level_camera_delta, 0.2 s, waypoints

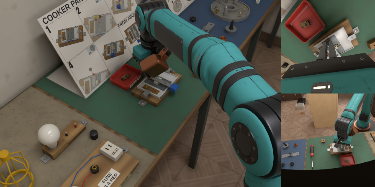R 30 731 814, 0 100 0, 84 0 55, 7. Camera 788, 0 72 70, 100 0 0

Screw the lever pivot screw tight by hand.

R500499500500496500510
